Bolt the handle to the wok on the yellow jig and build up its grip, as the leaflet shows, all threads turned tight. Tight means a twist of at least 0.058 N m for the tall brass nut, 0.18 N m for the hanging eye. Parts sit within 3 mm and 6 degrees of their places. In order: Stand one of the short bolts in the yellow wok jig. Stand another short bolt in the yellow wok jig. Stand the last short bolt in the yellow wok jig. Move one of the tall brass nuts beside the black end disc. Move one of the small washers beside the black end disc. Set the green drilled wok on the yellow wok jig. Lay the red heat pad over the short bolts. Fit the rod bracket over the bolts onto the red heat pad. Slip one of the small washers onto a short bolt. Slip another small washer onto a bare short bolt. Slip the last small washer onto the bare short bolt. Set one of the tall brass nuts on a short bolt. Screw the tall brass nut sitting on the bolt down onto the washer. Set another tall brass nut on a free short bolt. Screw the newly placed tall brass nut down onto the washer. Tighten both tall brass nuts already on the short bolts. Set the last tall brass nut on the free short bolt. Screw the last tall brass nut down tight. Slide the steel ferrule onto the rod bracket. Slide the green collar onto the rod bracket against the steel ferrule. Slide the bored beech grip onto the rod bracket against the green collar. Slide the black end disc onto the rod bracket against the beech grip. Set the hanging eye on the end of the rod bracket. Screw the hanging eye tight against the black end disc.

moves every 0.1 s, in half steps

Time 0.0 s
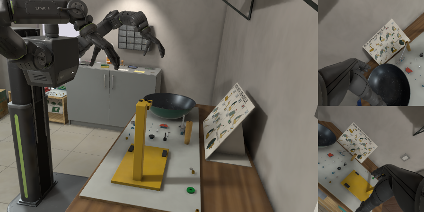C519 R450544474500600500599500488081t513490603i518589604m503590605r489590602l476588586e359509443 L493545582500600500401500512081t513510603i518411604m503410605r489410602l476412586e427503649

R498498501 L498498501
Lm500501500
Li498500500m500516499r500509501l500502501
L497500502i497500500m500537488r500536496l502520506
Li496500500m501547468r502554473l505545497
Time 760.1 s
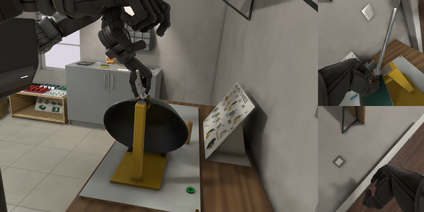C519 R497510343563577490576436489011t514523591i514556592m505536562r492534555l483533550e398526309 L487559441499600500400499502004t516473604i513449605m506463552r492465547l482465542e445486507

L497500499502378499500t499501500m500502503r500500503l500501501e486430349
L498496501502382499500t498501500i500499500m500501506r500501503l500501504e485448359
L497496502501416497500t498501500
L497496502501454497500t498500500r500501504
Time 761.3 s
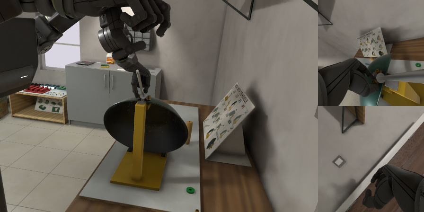C519 R497510343563577490576436489011t514523591i514556592m505536562r492534555l483533550e398526309 L487559440500600500430500429005t513474604i513448605m505464561r492466555l482466548e443477484

L499476503500506500500l500500501
L499470503500514500500l500500501
L501472502500526500500
L504480502500536500500
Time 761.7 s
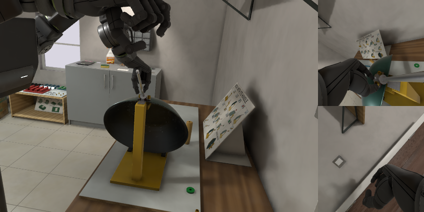C519 R497510343563577490576436489011t514523591i514556592m505536562r492534555l483533550e398526309 L487555440500600500425500434005t513474604i513448605m505464563r492466556l482467550e442476486

L506484506500542500500
L510488508500546500500e492498539
L511490509500546500500e493500543
L514492510500546500500e494504545
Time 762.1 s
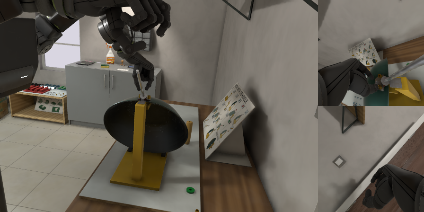C519 R497510343563577490576436489011t514523591i514556592m505536562r492534555l483533550e398526309 L489553441500600500411500455005t513474604i513448605m505464563r492466556l482467550e440475493

L515494512500546500500e501514552
L516500509500546500500e510530555
L516506502500546500500e519542557
L514512496499546498500e523550552
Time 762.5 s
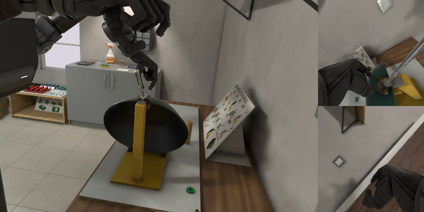C519 R497510343563577490576436489011t514523591i514556592m505536562r492534555l483533550e398526309 L492553442500600501402500481005t513474604i513448605m505464563r492466556l482467550e441479502

L511516491499544498500e522548541
L508516490499538498500
L504514492498528501500
L501508494498518501500
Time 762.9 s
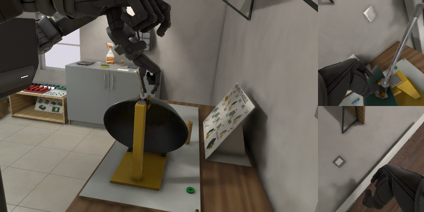C519 R497510343563577490576436489011t514523591i514556592m505536562r492534555l483533550e398526309 L494555440500600500400500504005t513474604i513448605m505464563r492466556l482467550e444485508

hold
hold
hold
hold
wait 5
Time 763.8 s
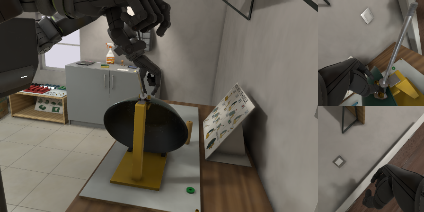C519 R497510343563577490576436489011t514523591i514556592m505536562r492534555l483533550e398526309 L494556439500600500400500508005t513474604i513448605m505464563r492466556l482467550e444486508

L498502501500526500500
L498506501500552500500
L499508503500572500500e496530548
L499510503499578498500e496532548
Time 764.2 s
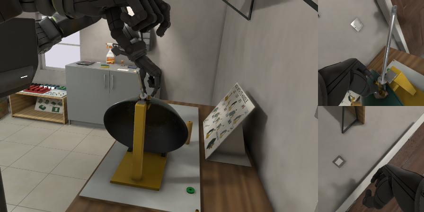C519 R497510343563577490576436489011t514523591i514556592m505536562r492534555l483533550e398526309 L494557439499600501407499536005t513474604i513448605m505464563r492466556l482467550e444489513

L499510503499580498500e497536543
L498510501499576498500e502540535
L498508501499554498500e504532524
Le503518512
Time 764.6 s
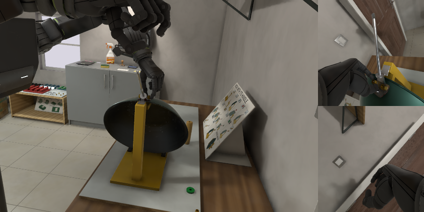C519 R497510343563577490576436489011t514523591i514556592m505536562r492534555l483533550e398526309 L494559439500600500427500569005t513474604i513448605m505464563r492466556l482467550e444494520

hold
hold
hold
hold
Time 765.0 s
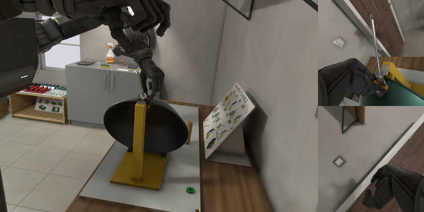C519 R497510343563577490576436489011t514523591i514556592m505536562r492534555l483533550e398526309 L494559439500600500429500570005t513474604i513448605m505464563r492466556l482467550e444495520

Lt500499500i500501500
Lt500496500i500503500
hold
Li500504500
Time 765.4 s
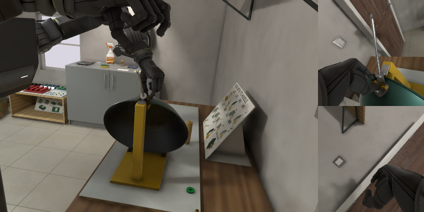C519 R497510343563577490576436489011t514523591i514556592m505536562r492534555l483533550e398526309 L494559439500600500429500570001t513471604i513450605m505464563r492466556l482467550e444495520

Li500504500
Lt500496499i500504499
Lt502484494i503515493m500500498r500500498l500500498
Lt503473487i505525486m500500497
Lt504471485i506527484r500500497l501500498
L497498502t504471485m500500497l501499498
L497498502m500500497r500500498
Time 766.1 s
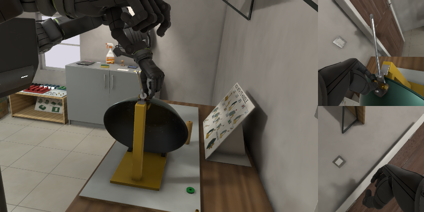C519 R497510343563577490576436489011t514523591i514556592m505536562r492534555l483533550e398526309 L494559439500600500429500570000t513469604i514453604m505464559r492466553l483467547e444495520

Lr500500498l500500498
Lm500500497r500500498l500500498
hold
Lm500500497r500500498l500500498
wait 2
Lm500499498r500499498l500499499
L497498502500502500500
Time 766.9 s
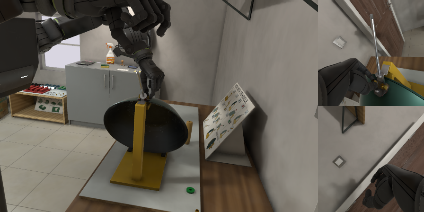C519 R497510343563577490576436489011t514523591i514556592m505536562r492534555l483533550e398526309 L494559439500600500429500570000t513469604i514453604m505463554r492466549l482466544e444495520

L497498502500512500500
L497498502500524500500
L497498502500534500500
L497498502500538500500
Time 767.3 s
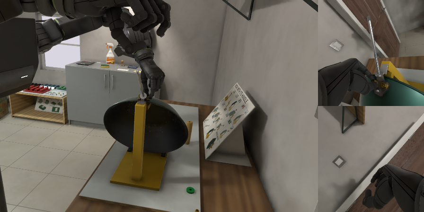C519 R497510343563577490576436489011t514523591i514556592m505536562r492534555l483533550e398526309 L494559439500600500437500578000t514469604i514452604m505463553r492466548l482466543e444497522

L497498502500538500500r500499499l500499499
L497498502498538501500
L496498501498538501500
L496498501500536500500
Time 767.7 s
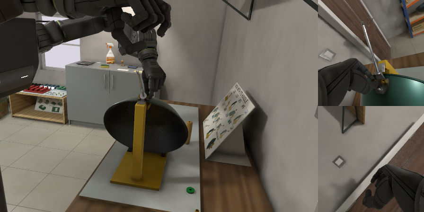C519 R497510343563577490576436489011t514523591i514556592m505536562r492534555l483533550e398526309 L494559439500600500456500590000t516468604i513452605m505463553r492465547l482465542e446503523

L496498501499526498500
Lt499473485i506528484r499499500
hold
L494498499500502500500
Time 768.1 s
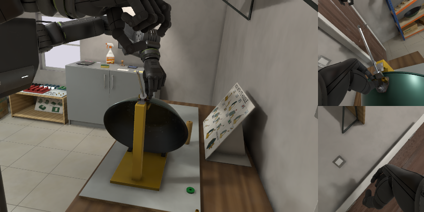C519 R497510343563577490576436489011t514523591i514556592m505536562r492534555l483533550e398526309 L494559439500600499466501594000t517468603i513452605m505463553r491464547l482465542e447506523

hold
Lt497474486
hold
L496498501
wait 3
L494498499500498500500t497483493i504519492
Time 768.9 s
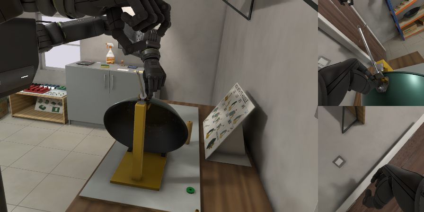C519 R497510343563577490576436489011t514523591i514556592m505536562r492534555l483533550e398526309 L494559439500600499467501594000t517468603i513452605m505463553r491464547l482465542e447506523

L494498499500496500500t499497499i500503499
L494496499500494500500t500501500i500499500
L494496499500490500500t500501500i500499500
L497496499500464500500t500501500i500499500
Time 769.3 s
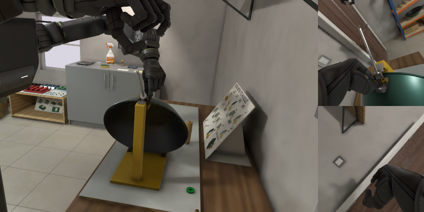C519 R497510343563577490576436489011t514523591i514556592m505536562r492534555l483533550e398526309 L494559439500600499464501593001t517470604i513449605m505463553r491464547l482465542e446505523

L498498501500436500500
L498498501500416500500i500500499
L496498501500408500500t501500499e490430463
L497498499500406500500
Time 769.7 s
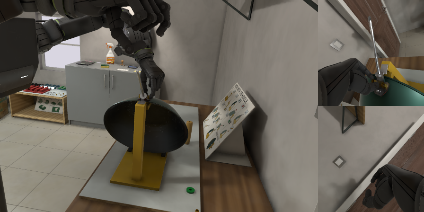C519 R497510343563577490576436489011t514523591i514556592m505536562r492534555l483533550e398526309 L494559439500600500429500571002t517471604i513449605m505463553r491464547l482465542e444496521

L498498501500404500500
L498498501499404498500t496502501i500499501m500501510r500502509l501503507
L498496501499410498500t496496499i501505499m500501508r500502508e512468435
L498496501499436498500t498489497i502512496m500500504r500501504l501501504
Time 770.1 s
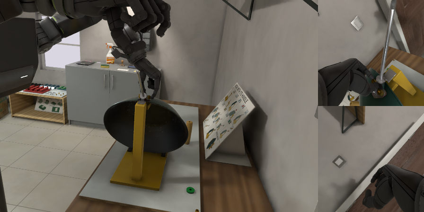C519 R497510343563577490576436489011t514523591i514556592m505536562r492534555l483533550e398526309 L494559439500600500404500529003t515471604i513448605m506464557r491466551l482467546e445489512

Lt500485495i502515494m500500498r500500498l500499498
L498498504500486500500t500490497i501509497l501500498
L498498504t500494498i501506498m500500497r500500498l500500498
Lt500496499i500503499r500500498l500500498
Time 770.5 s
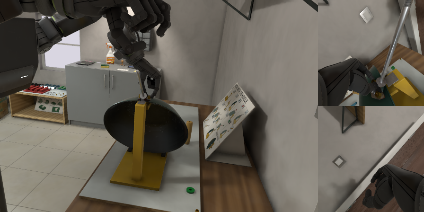C519 R497510343563577490576436489011t514523591i514556592m505536562r492534555l483533550e398526309 L494559439500600500400500508000t514469603i513450604m506464558r491466551l482467546e446487508

Lt500498500i500502500m500500498
Lt500499500i500501500m500499499r500499499l500499499
Lt500499500i500501500m500500501l500499501
L497500502500516500500t499500500i500499500m500500502r500499501l500500502
L498500504500542500500m500500503r500500502
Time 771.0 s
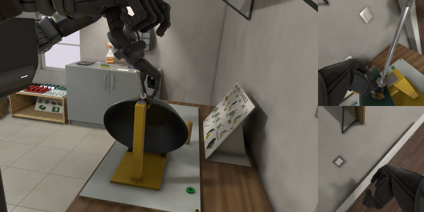C519 R497510343563577490576436489011t514523591i514556592m505536562r492534555l483533550e398526309 L494559439500600500400500509002t514471604i513449605m506463557r491465550l482466546e446487509

L498500504500568500500t500501500r500501502l501501502e492522546
L499500506500580500500t499500500i500501500m500500502r500501502
L499500503499570498500r500500502l501500502
L499500503499544498500m500500502
